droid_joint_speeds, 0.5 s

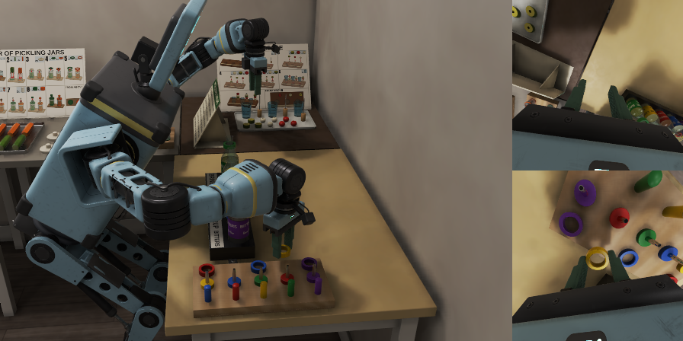R joints 136 59 -101 100 -84 88 -101, 529 -344 68, -1 0 -100, -62 -79 0, 38. L joints 149 62 -83 105 111 -114 69, 450 339 260, 0 -1 -100, 34 -94 1, 42. Torso joints 296. Base. Camera 466 -1449 861, -1 89 -46, 100 1 1

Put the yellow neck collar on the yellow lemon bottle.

[0.21, -0.21, 0.20, 0.25, 0.26, 0.25, 0.49, 0.74, 0.00, 0.00, 0.00, 0.00, 0.00, 0.00, 0.00, 0.62, 0.000, 0.000, 0.000, 0.000]
